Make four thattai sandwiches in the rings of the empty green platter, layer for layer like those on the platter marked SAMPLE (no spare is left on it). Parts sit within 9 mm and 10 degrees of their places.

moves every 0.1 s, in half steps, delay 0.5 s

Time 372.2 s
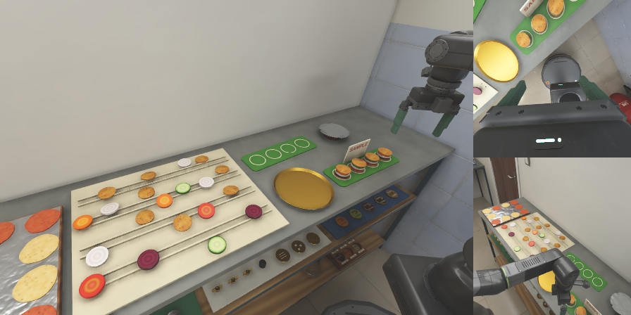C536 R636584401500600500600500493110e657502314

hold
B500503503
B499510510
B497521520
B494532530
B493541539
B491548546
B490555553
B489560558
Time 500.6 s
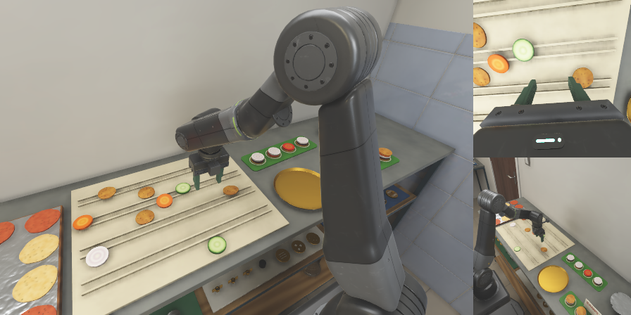C536 R479631385491599510586502550065e529515323

R422496427
R422498427501500504500
R422500427
R424504427503500504500
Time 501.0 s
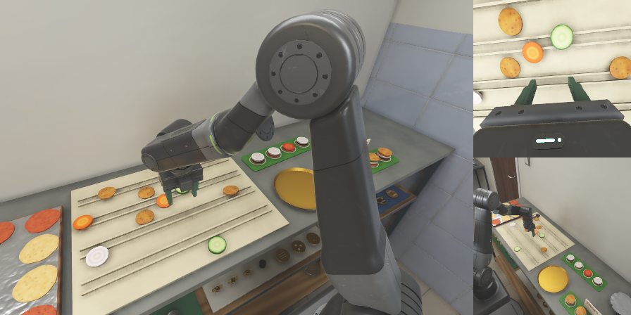C536 R461631369490599511587503550065e522516316

R424508429
R427512432
R434516437501500504500
R448520449
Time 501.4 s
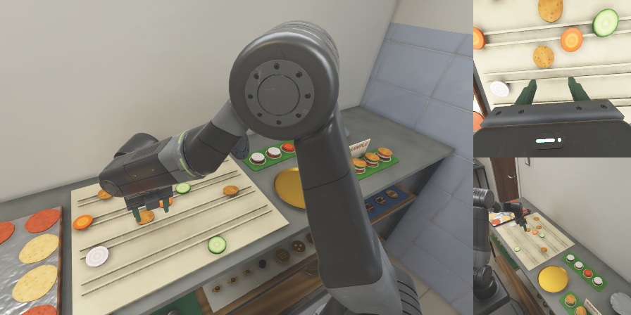C536 R443631353488598513586504550065e514519308

R462520463
R477514479500500502500
R490510487
R497504494
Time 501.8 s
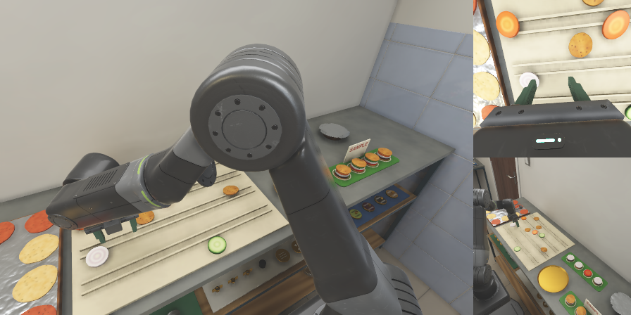C536 R427634338487598514586504550065e505525302

hold
hold
hold
hold
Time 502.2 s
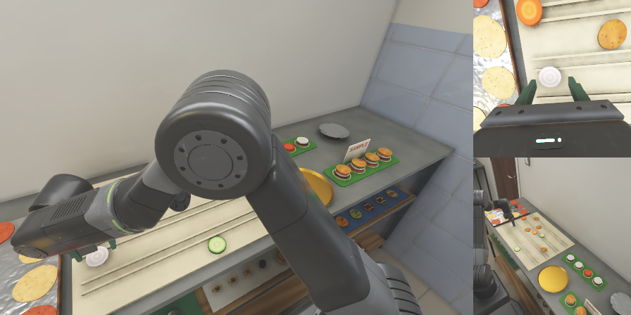C536 R419638331486598515586505550065e500528299

hold
R506498501
R507498503
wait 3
R500514502501500496497
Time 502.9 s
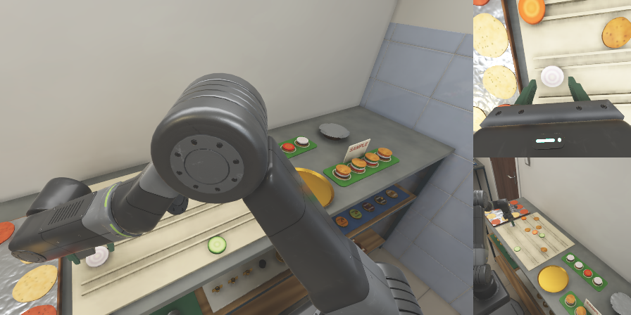C536 R419638330486598515586505550065e500528299

R497530505501500494500
R496528503
R500514502
R502506502
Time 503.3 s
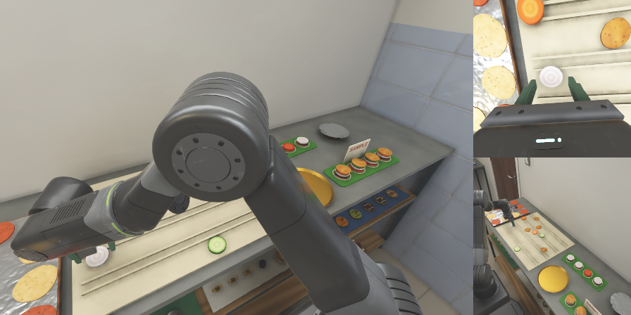C536 R419638331486598515586505550065e500528299

R502502502500500500497
R502500500
R502498500500500500497
hold
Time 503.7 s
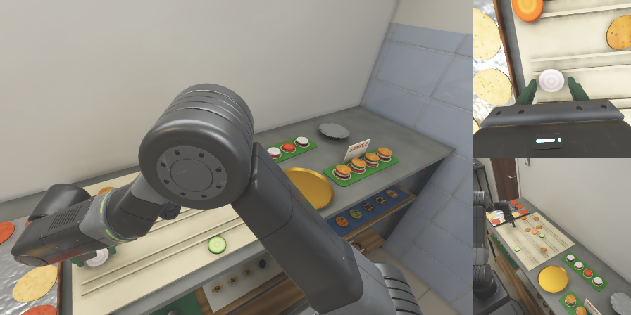C536 R418644331489598515586502550062e496532300

R502498500500500500497
hold
R502498500500500500497
hold
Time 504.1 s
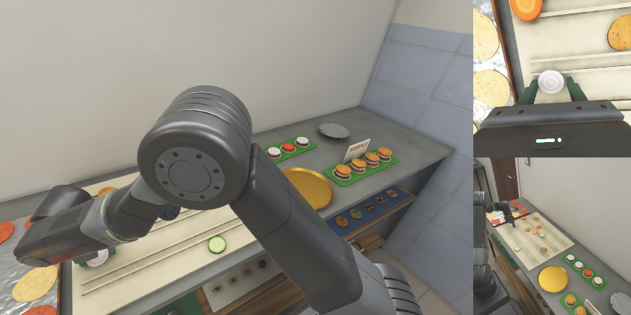C536 R418644332489598515586502550056e496532300

hold
hold
R504490497500500502497
R504482497
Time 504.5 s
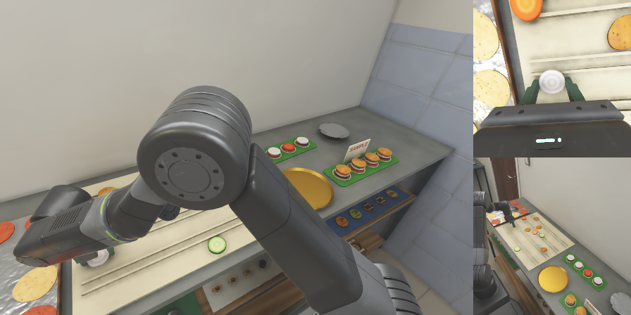C536 R418644332489598515586502550052e496532300

R508468501500500500500
R514458510
R533456527498500498500
R551460545
R566470559498500498500
R575480565498500498500
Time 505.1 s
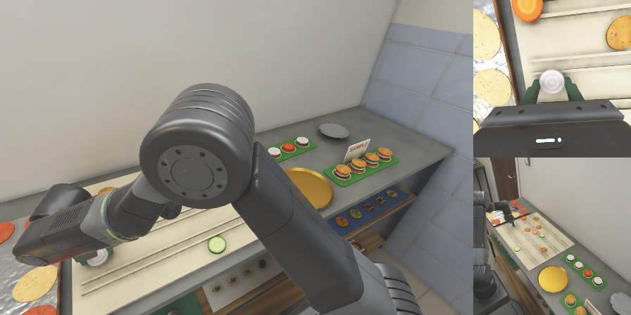C536 R418642331488598515586502550050e498530300

R578490571498500498500
R578494573498500498500
R580496571498500498500
R580498571498500498500
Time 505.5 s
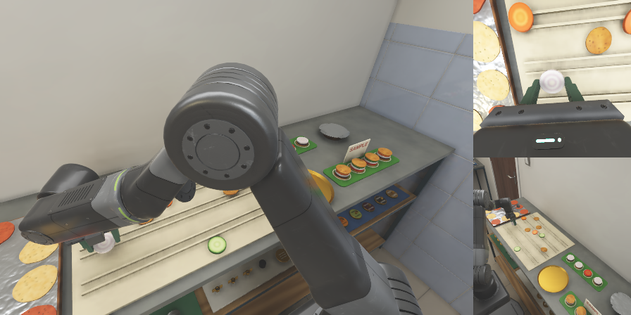C536 R426633339489598514586502550050e506524304

R580498571
R580500571499500496500
R580498571499500496500
R580498573498500498500
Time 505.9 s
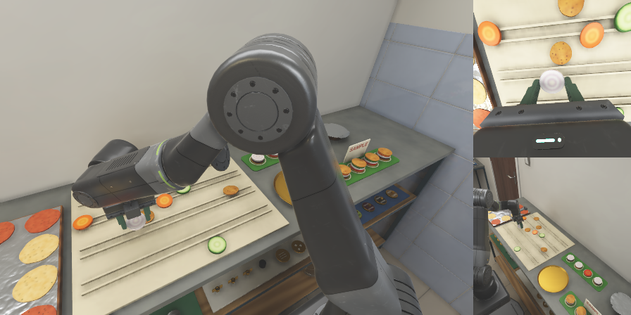C536 R443632354490599512586502550050e515519311

R580498573498500498500
R580498571
R580498571497500496500
R580498571
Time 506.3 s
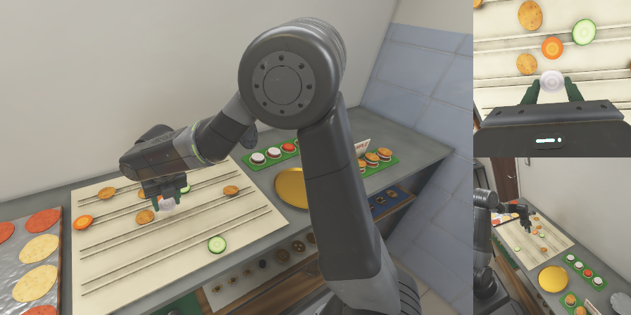C536 R460632370492599511586502551050e522517318

R578500571
R578498571500502498500
R578498571
R578498571498500498500
